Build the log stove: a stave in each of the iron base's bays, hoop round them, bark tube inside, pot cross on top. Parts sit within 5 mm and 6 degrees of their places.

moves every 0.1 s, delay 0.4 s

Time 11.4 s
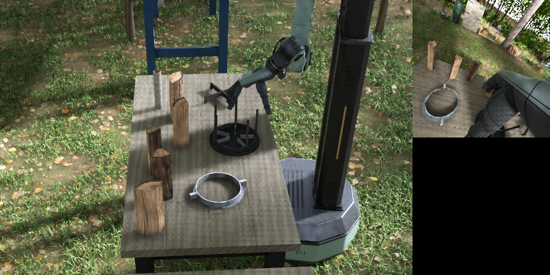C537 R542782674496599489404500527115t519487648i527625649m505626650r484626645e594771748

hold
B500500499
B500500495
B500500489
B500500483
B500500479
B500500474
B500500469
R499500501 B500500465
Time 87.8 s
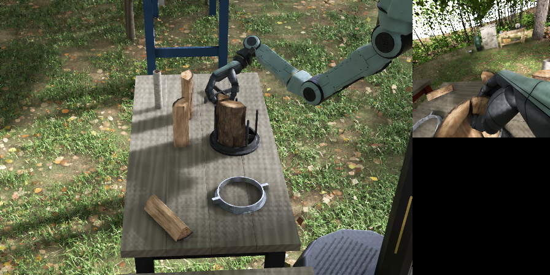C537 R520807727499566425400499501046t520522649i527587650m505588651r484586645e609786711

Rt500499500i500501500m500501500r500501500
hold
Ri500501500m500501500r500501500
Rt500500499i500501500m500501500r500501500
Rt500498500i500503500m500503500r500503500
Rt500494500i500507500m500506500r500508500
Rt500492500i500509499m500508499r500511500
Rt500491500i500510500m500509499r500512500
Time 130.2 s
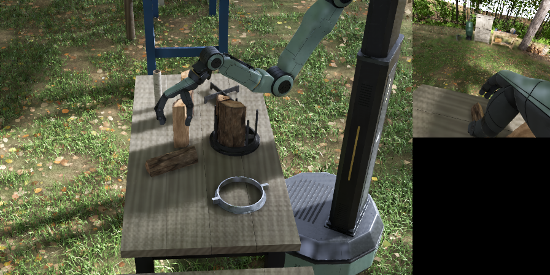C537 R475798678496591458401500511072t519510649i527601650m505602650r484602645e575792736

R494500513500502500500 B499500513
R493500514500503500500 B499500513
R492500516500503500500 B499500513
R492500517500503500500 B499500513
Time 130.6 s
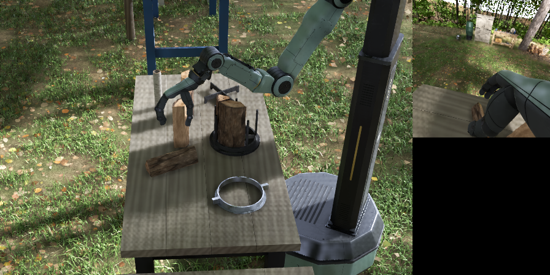C537 R476798677496591458401500511072t519510649i527601650m505602650r484602645e575792736

R492500516 B499500513
R493500515501502500500 B499500514
R493500516501503500500 B499500515
R492500516500503500500 B499500515
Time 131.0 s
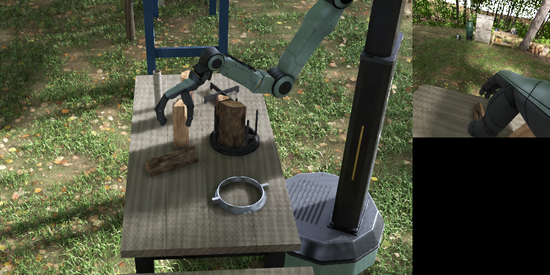C537 R476798677496591458401500511072t519510649i527601650m505602650r484602645e575792735

R491500518500503500500 B498500515
R491500519500503500500 B498500515
R491499518500503501500 B499500516
R491499518500503501500 B499500516
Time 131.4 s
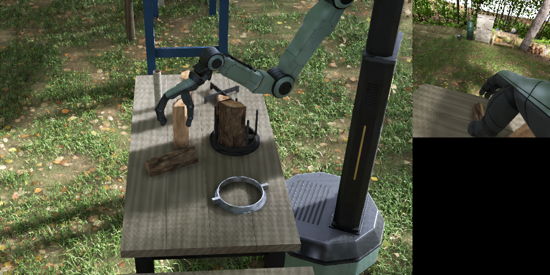C537 R476798676496591458401500510072t519510649i527601650m505602650r484602645e575792734

R491500518500503500500 B499500517
R491501519500503500500 B499500517
R490500521500504500500 B498500517
R490500521500504500500 B498500517
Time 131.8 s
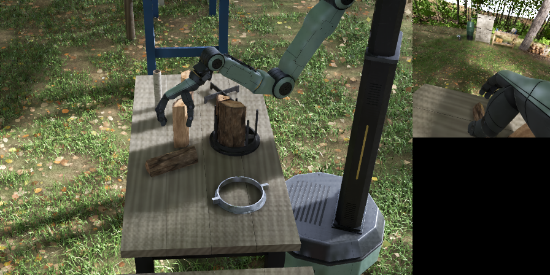C537 R476798676496591458400500510072t519510649i527601650m505602650r484602645e576792734

R490499521500503500500 B499500517
R490500521501503500500 B499500518
R489500521501504500500 B498500519
R490500521500504500500 B498500519
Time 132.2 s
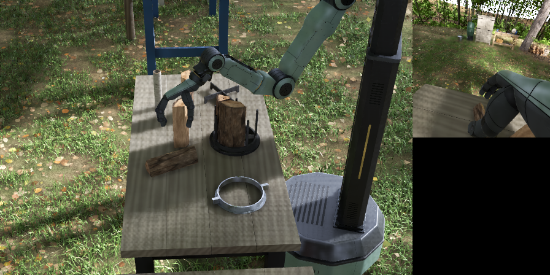C537 R476798676496591458401500510072t519510649i527601650m505602650r484602645e576792733

R490499522500504500500 B499500519
R489500523500504500500 B499500519
R487500523500504500500 B498500519
R488500523500504500500 B498500519
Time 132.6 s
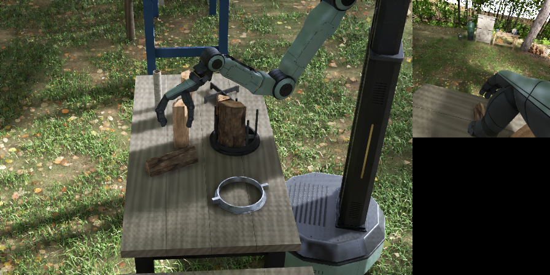C537 R477798675496591458400500510072t519510649i527601650m505602650r484602645e576792732

R490499523500504500500 B498500520
R489500523500504500500 B498500520
R488500523500504500500 B498500520
R487500525500504500500 B499500521
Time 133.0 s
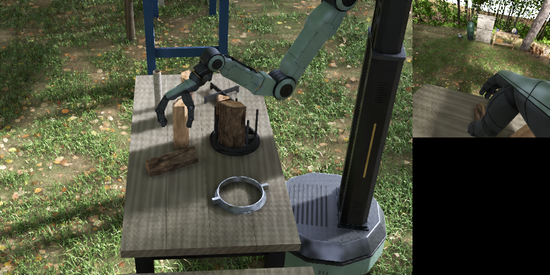C537 R477798675496591458400500510072t519510649i527601650m505602650r484602645e576792731

R488500525501504500500 B499500521
R488500524501504500500 B498500521
R488500524500504501500 B498500522
R488500525500504501500 B498500522
